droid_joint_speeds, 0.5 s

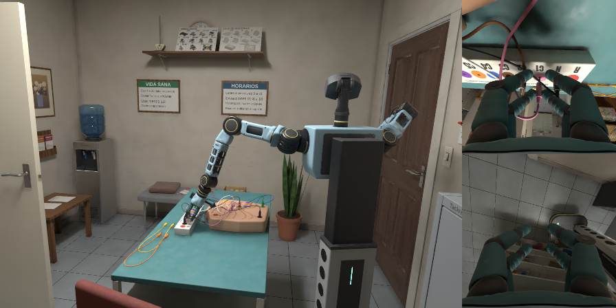R joints -37 132 9 124 -81 48 50, 372 -321 191, -2 -10 -99, -100 0 2, 24, tips 18 -20 131, 19 20 131, -19 20 131, -19 -20 131. L joints -56 123 -39 92 -27 -12 131, 238 690 73, 16 43 -89, -97 25 -5, 17, tips 18 17 131, 19 -17 131, -19 -11 131, -19 11 131. Torso joints 827. Base. Camera -1241 672 693, 97 -12 -19, -12 -99 2

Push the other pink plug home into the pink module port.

[0.00, 0.00, 0.00, 0.00, 0.00, 0.00, 0.00, 0.79, 0.000, 0.000, 0.000, 0.000, 0.000, 0.000, 0.000, 0.000, 0.000, 0.000, 0.000, 0.000, 0.03, -0.07, 0.01, -0.05, -0.04, 0.02, -0.02, 0.85, 0.000, 0.000, 0.000, 0.000, 0.000, 0.000, 0.000, 0.000, 0.000, 0.000, 0.000, 0.000, 0.000, 0.000, 0.000, 0.000]
